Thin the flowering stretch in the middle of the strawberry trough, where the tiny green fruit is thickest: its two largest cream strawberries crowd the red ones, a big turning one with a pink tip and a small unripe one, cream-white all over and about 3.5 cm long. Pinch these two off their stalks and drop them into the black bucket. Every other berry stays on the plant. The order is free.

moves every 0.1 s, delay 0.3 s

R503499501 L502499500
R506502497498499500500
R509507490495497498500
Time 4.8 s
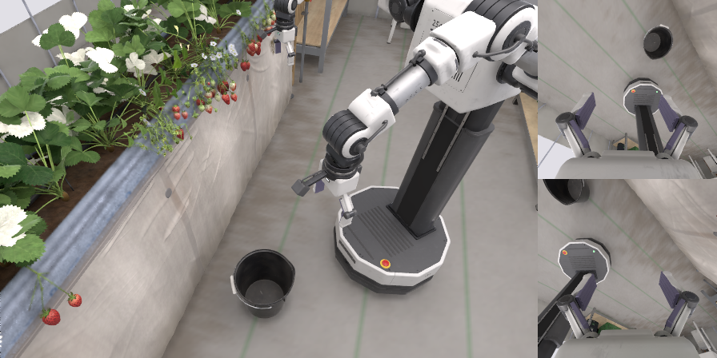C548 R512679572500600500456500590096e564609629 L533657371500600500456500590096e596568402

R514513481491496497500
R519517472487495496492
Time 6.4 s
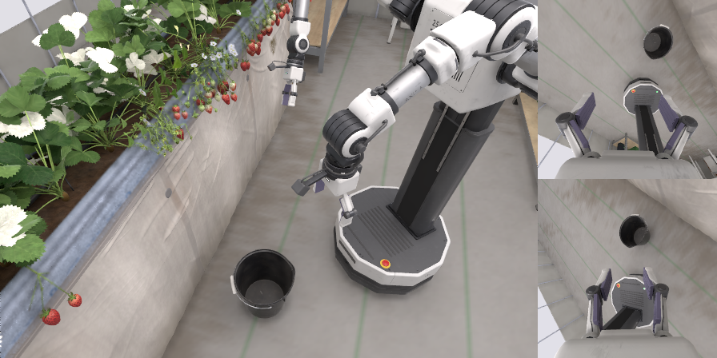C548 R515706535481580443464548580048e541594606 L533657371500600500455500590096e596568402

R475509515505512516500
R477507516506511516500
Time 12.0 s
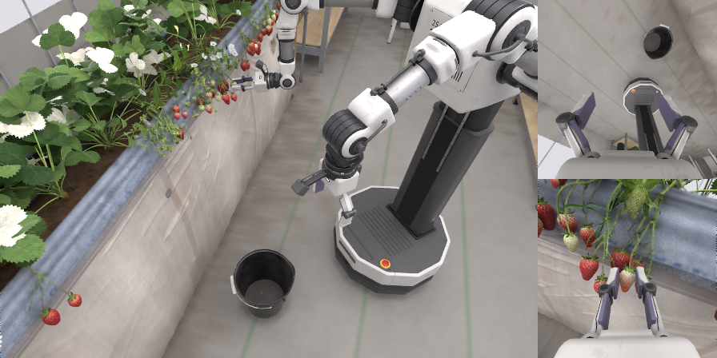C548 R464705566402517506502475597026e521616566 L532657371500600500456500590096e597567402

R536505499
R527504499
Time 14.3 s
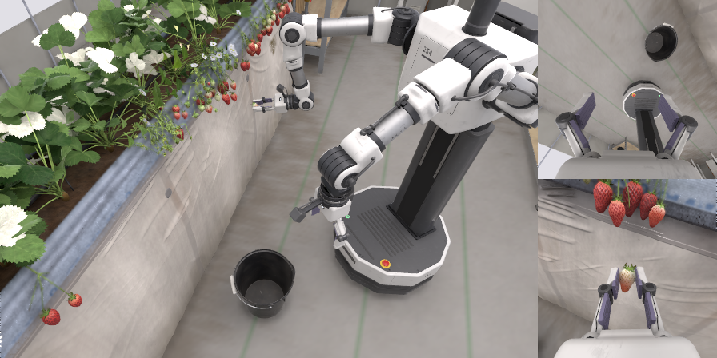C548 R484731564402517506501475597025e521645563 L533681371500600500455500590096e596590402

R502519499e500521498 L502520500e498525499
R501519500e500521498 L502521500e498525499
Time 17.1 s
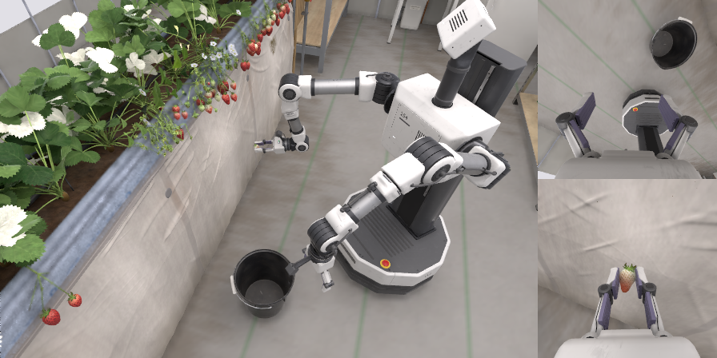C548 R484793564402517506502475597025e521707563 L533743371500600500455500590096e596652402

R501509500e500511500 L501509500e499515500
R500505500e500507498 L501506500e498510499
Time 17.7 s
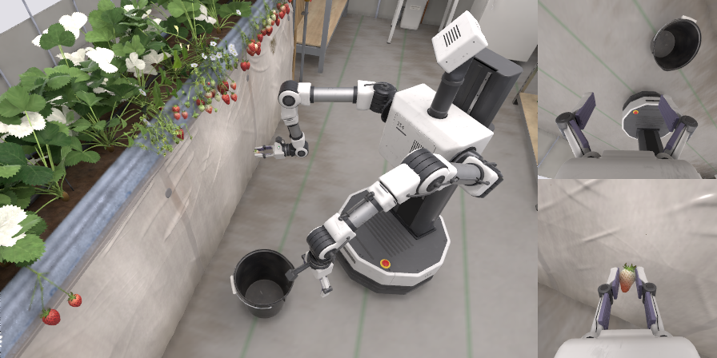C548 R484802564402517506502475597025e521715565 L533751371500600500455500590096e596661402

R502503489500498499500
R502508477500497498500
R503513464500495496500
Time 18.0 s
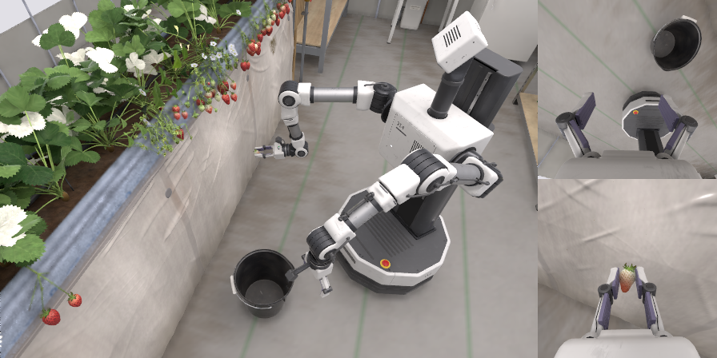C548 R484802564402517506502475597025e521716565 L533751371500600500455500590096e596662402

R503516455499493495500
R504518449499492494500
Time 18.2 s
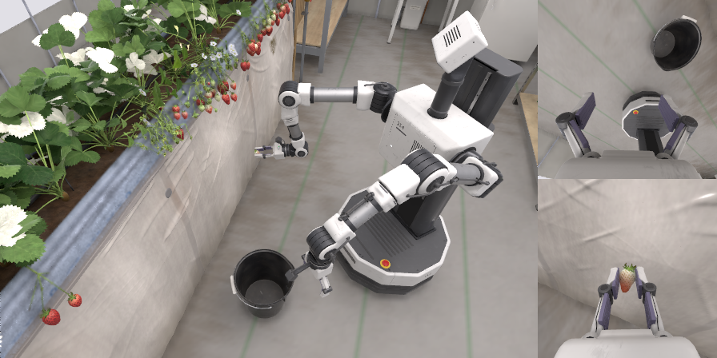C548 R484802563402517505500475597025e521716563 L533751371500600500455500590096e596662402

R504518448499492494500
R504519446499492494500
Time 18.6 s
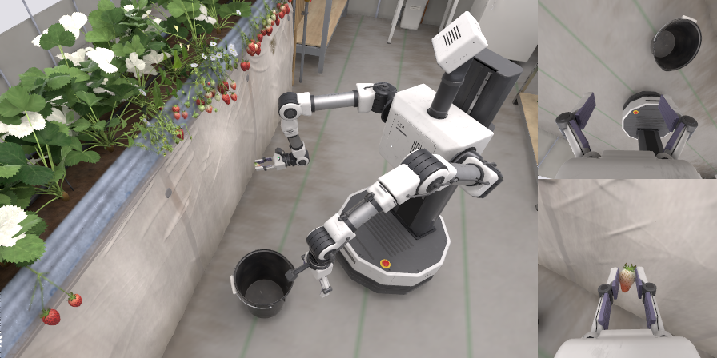C548 R484809545403524496490476597025e520719546 L533751371500600500455500590096e596662402

R504519448499491494500
R504519447499491493500
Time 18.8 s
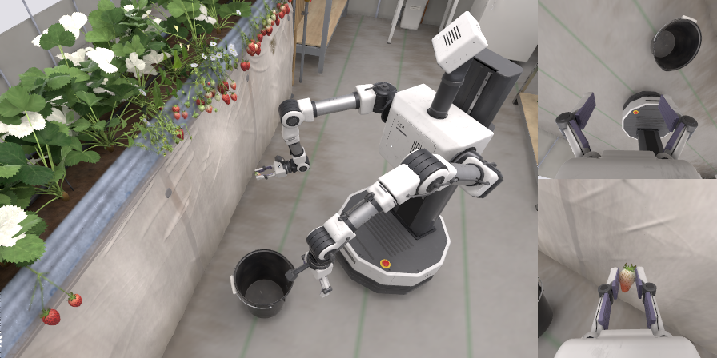C548 R485813534404528490484477596025e521721536 L533751371500600500455500590096e596662402

R504518448499491493500
R504518447499491494500
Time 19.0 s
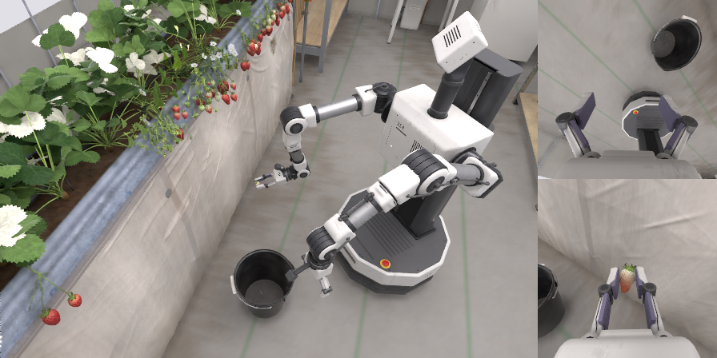C548 R485817523406531485477479595025e523723527 L533751371500600500455500590096e596661402

R504519447499491494500
R504519447499492493500
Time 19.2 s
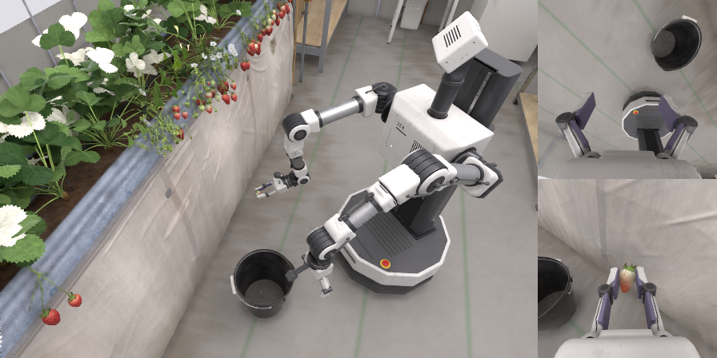C548 R486822512409536479470480593025e526724519 L533751371500600500455500590096e596661402

R504518448499492493500
R504518448499491494500
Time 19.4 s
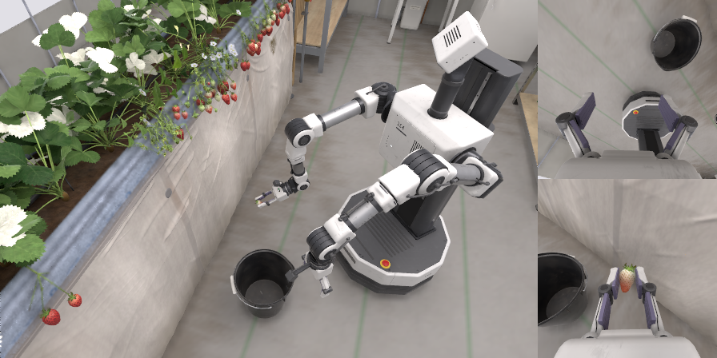C548 R487826500412539473464482592025e529726512 L533751371500600500455500590096e596661402

R504518448499491494500
R503518448499491494500
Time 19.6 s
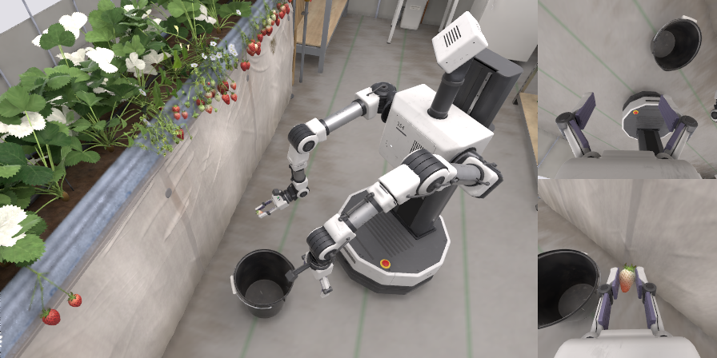C548 R487830489416543468458485589025e532728506 L533751371500600500455500590096e596661402

R504518449500491494500
R504518448499491494500
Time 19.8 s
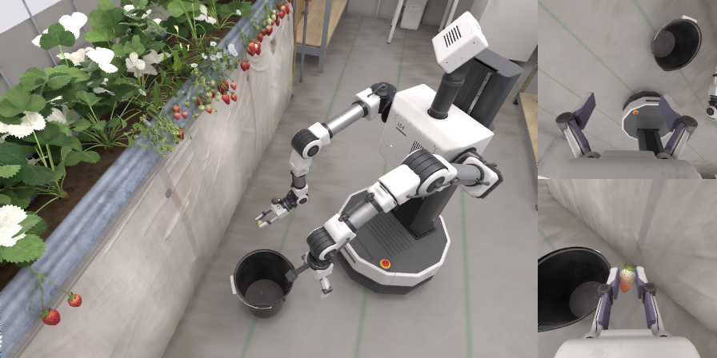C548 R488834478420546462452487587025e535730502 L533751371500600500455500590096e596661402

R504518449499491494500
R503518450499492494500
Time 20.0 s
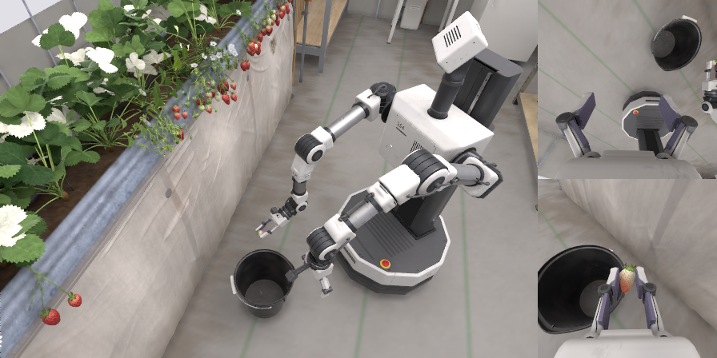C548 R489838467424549457447490584025e539733498 L533751371500600500455500590096e596661402

R503516455499493494500
R503512466499494495500
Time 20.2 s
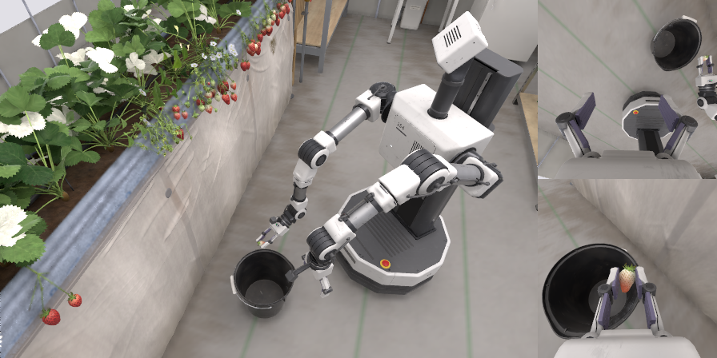C548 R489842455429552453441493580025e542737495 L533751371500600500455500590096e596661402

R502508476500495497500
R500503489
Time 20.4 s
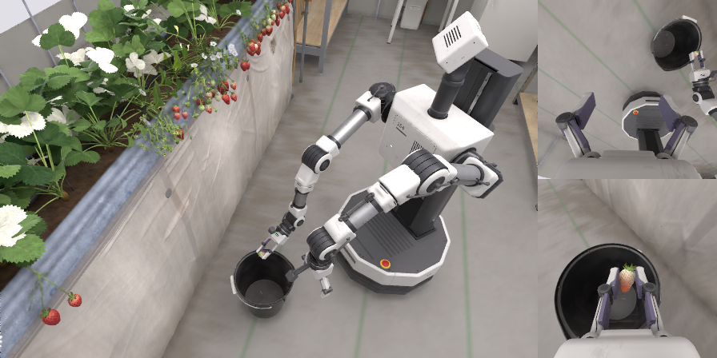C548 R490846444434555448436496577025e546743494 L533751371500600500455500590096e596661402

hold
hold
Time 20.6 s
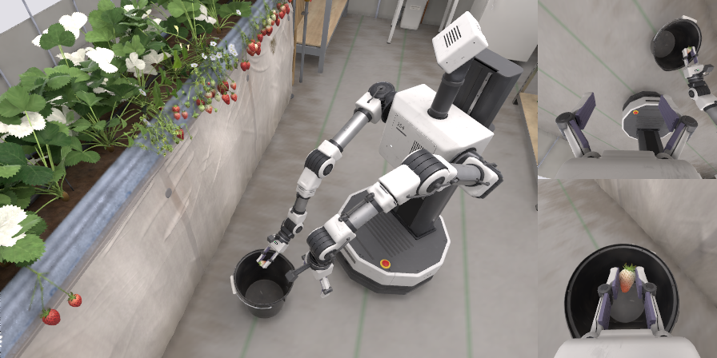C548 R491850436439557445433499574025e549749493 L533751371500600500455500590096e596661402

hold
hold
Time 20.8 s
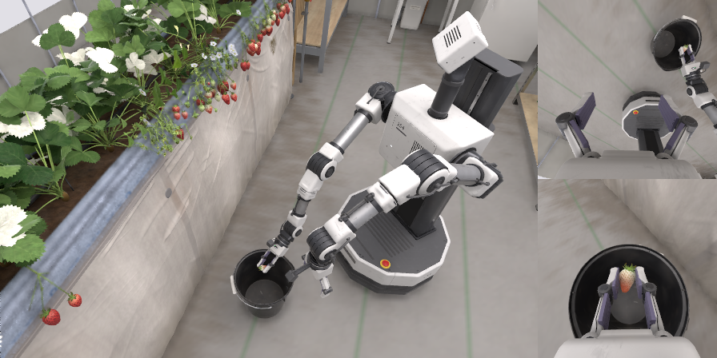C548 R491851433440558444431499573025e551752494 L533751371500600500455500590096e596661402

hold
hold
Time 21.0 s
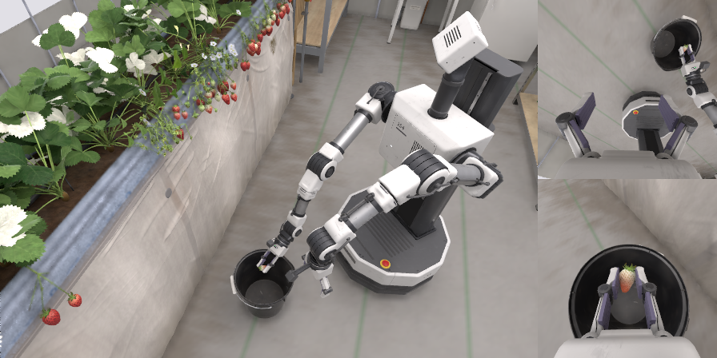C548 R491851433440558444431499573025e551752494 L533751371500600500455500590096e596661402

R499499502
hold
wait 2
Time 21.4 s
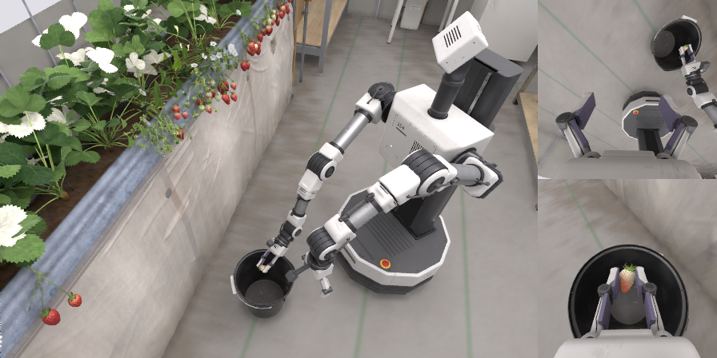C548 R491851433440558444431499573025e551752494 L533751371500600500455500590096e596661402

R501499500499500500517
hold
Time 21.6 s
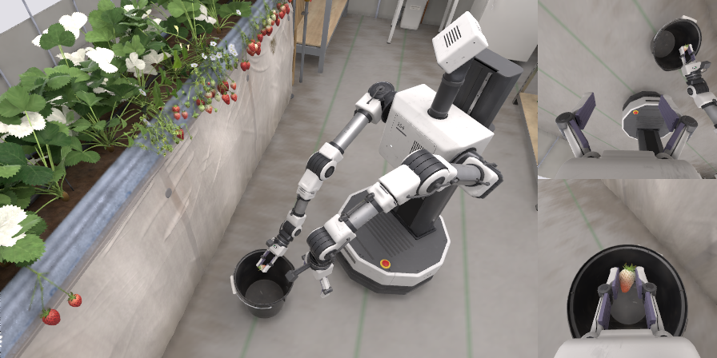C548 R490851433440558444431499573025e551752494 L533751371500600500455500590096e596661402

R501498501500500500500
hold
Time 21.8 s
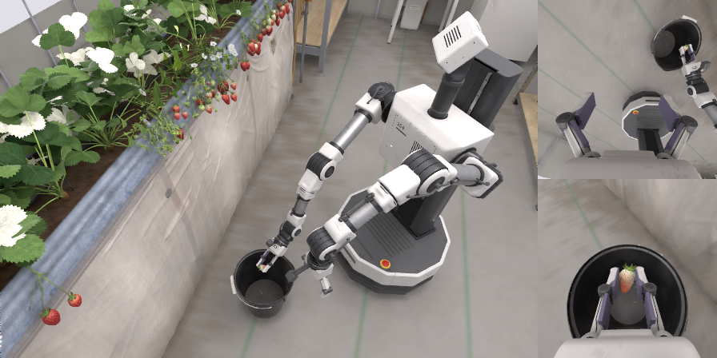C548 R490851433440558444431499573025e551752494 L533751371500600500455500590096e596661402

R497494501500501501500
R489486502500502502500
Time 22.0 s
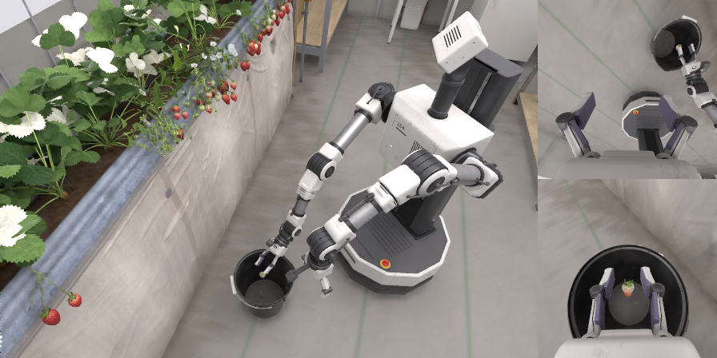C548 R490851433440557444431500573042e551752494 L533751371500600500455500590096e596661402

R479475503499504504500
R471465505499506506500
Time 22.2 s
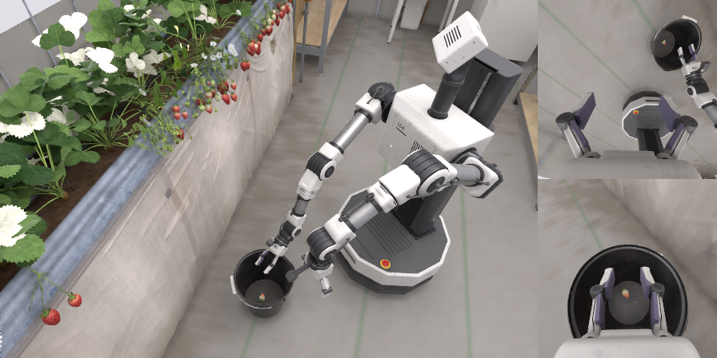C548 R490851434440557444431499573042e551752494 L533751371500600500455500590096e596661402

R467459507500507507497
R466455509500508507497
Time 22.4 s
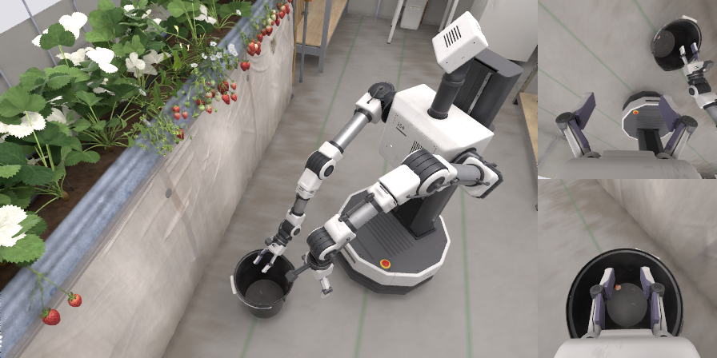C548 R487847434438556445433498574042e550750494 L533751371500600500455500590096e596661402

R467454511500508507500
R469453512500509507500
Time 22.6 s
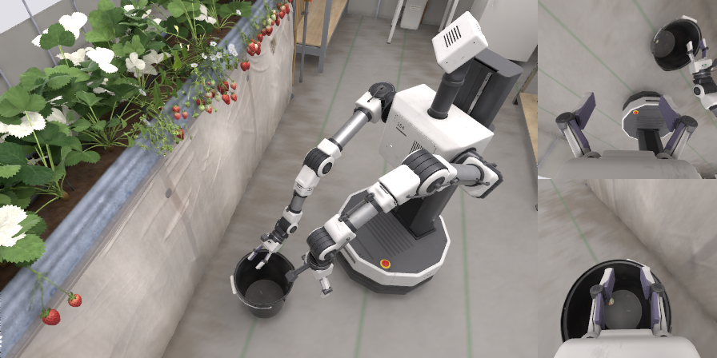C548 R480839435433553448436496577042e548745493 L533751371500600500455500590096e596661402

R470453514501509507500
R471451516501509507500
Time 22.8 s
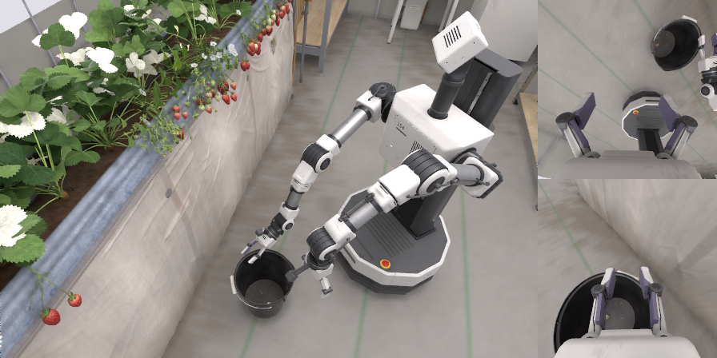C548 R473830437428549452441493581039e545739492 L533751371500600500455500590096e596661402

R473450518501510507500
R476451519501510507500
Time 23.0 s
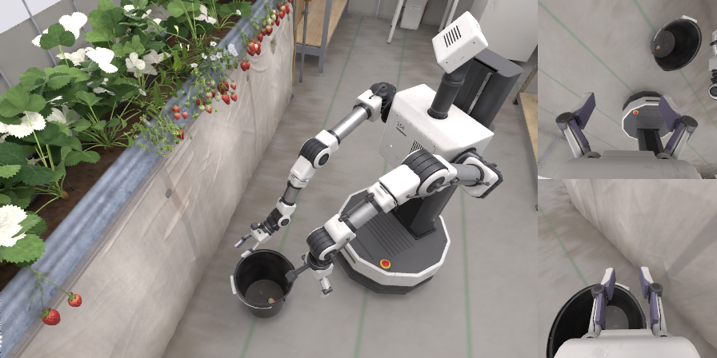C548 R467821439423546456447490584039e543732492 L533751371500600500455500590096e596661402

R478450520501510507500
R479449522501511507500
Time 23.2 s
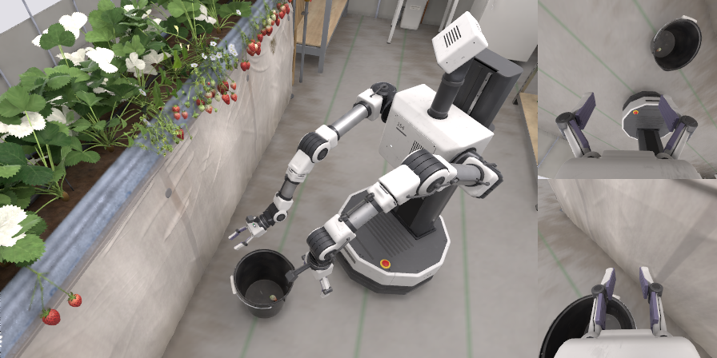C548 R461810443418542462453487587039e541724492 L533751371500600500455500590096e596661402

R481449524502512506497
R484449526502512506500
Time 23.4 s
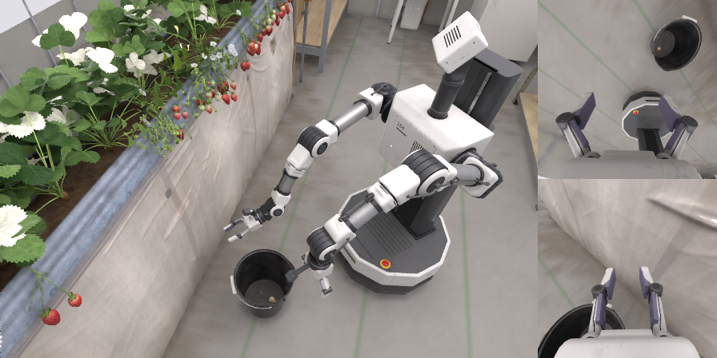C548 R456800447413538468460484590039e540717492 L533751371500600500455500590096e596661402

R487450527502512505500
R489450528502512505500
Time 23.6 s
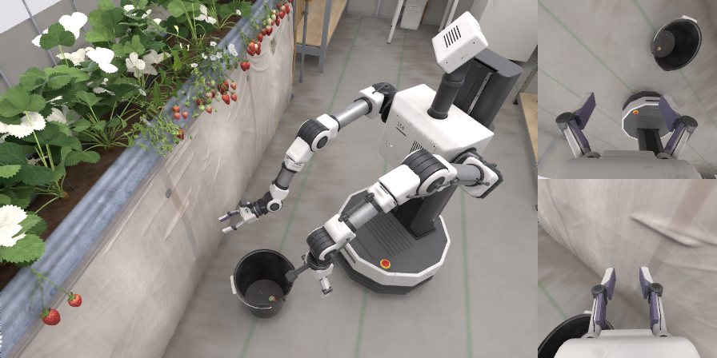C548 R451790451409534475468481593039e539709492 L533751371500600500455500590096e596661402

R492450529502512505500
R495451531502512505500
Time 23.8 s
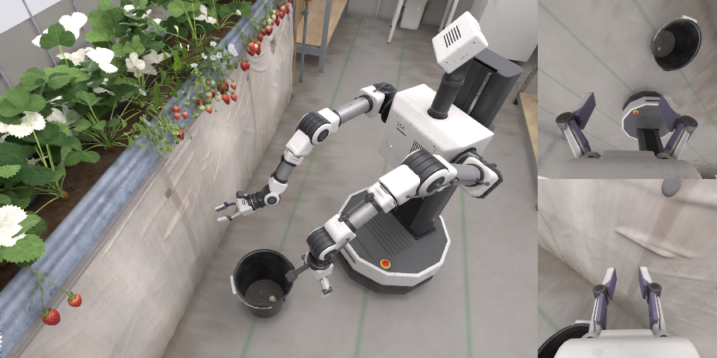C548 R448779457406531483476479595036e539701493 L533751371500600500455500590096e596661402

R498452532502513504500
R500451534502514504500
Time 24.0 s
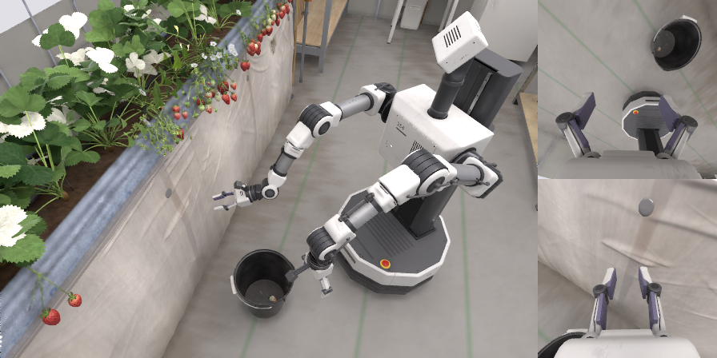C548 R446769463404528492485477596036e539694494 L533751371500600500455500590096e596661402

R503452535502514503497
R506454535502514502500
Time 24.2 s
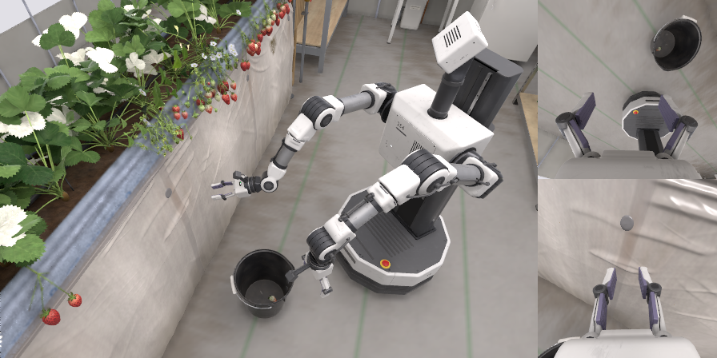C548 R445759469403525500493475597036e541686495 L533751371500600500455500590096e596661402

R510455536502514502500
R513457537502514501500
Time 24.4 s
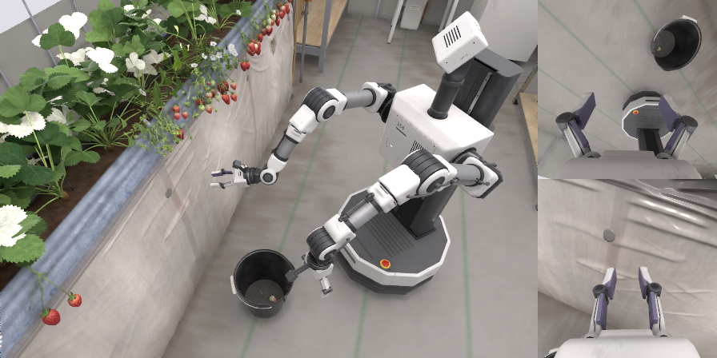C548 R445749476403523510503474596036e542678497 L533751371500600500455500590096e596661402

R516458538502514501500
R518459538502515500500
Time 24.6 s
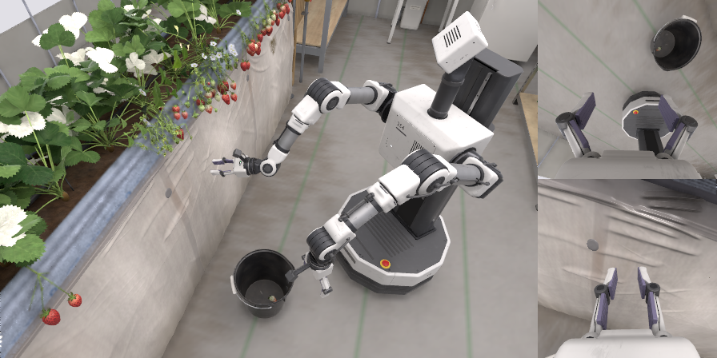C548 R446739484404521519513473595033e545671499 L533751371500600500455500590096e596661402

R521461538502515499500
R523463538502515499500
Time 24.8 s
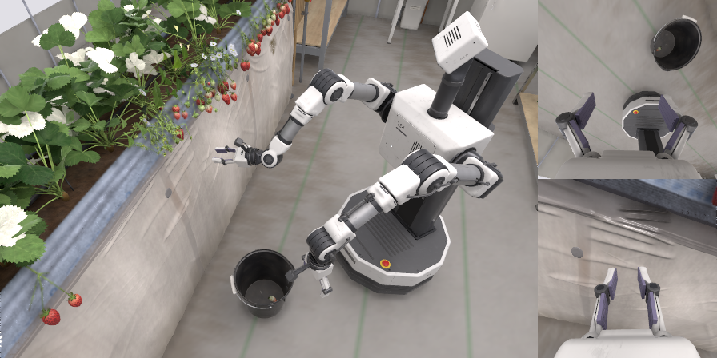C548 R449730491406521528522471593033e548663501 L533751371500600500455500590096e596661402

R523465539502515499497
R522467538501515499497
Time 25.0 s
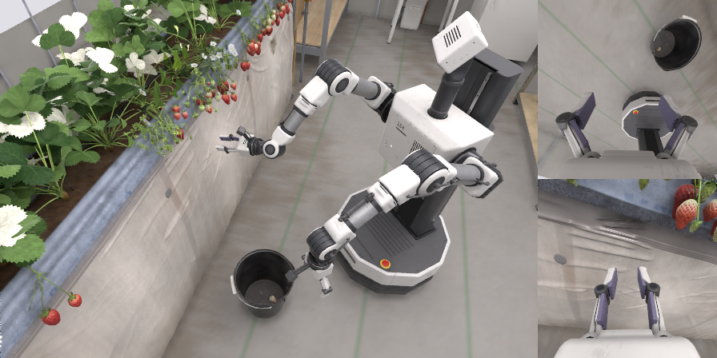C548 R453722499410520538531470590033e551656503 L533751371500600500455500590096e596661402

R514469538501515499497
R502472537502515501500
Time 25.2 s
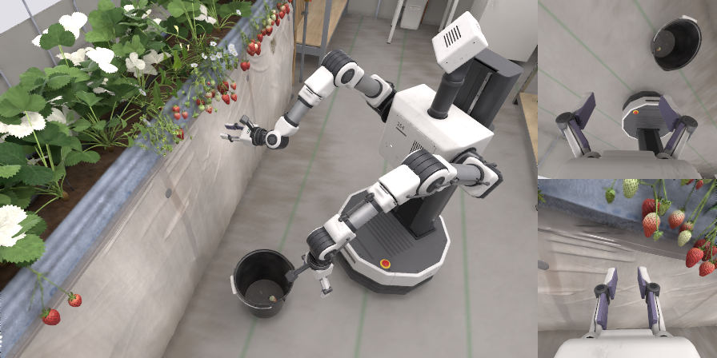C548 R458714507414521547540468586033e555650506 L533751371500600500455500590096e596662402

R492478533502514502500
R488485525502511502500
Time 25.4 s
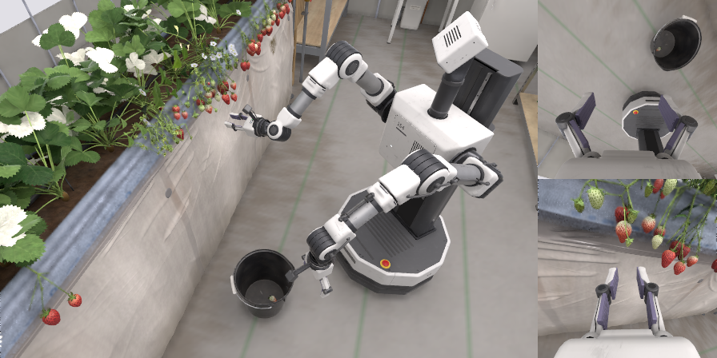C548 R462708515420521556548468582030e558644510 L533751371500600500455500590096e596662402

R491491515502507502500
R496495506
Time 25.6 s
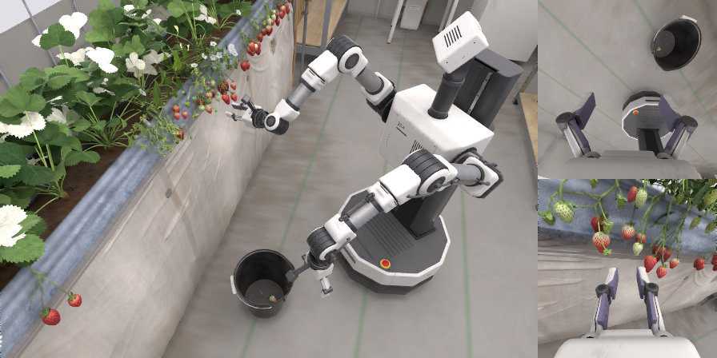C548 R462702523426520564556467576030e558642514 L533751371500600500455500590096e596662402

hold
hold
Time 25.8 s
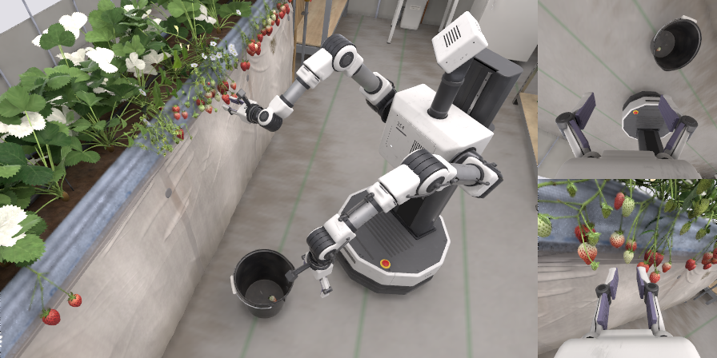C548 R459700527430518569562467571030e555642518 L533751371500600500455500590096e596662402

hold
R501500501
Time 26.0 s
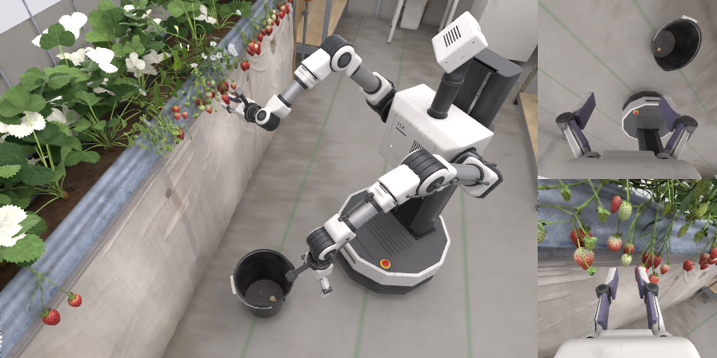C548 R458699528431517570563467570030e554643519 L533751371500600500455500590096e596661402

R500500502
R495501506
R489503511
